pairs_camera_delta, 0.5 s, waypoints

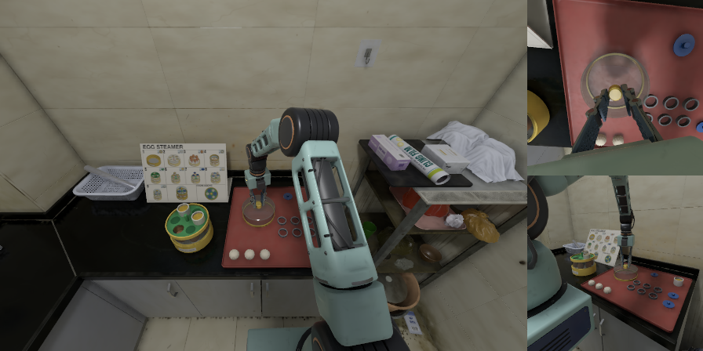R -24 124 886, 0 76 65, 94 -23 26, 29. Base. Camera 763, 0 -75 -66

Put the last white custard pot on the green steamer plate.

position x=+0 y=-1 z=-1 grip=+15 | base forward=+0 left=+0 turn_left=+0.0
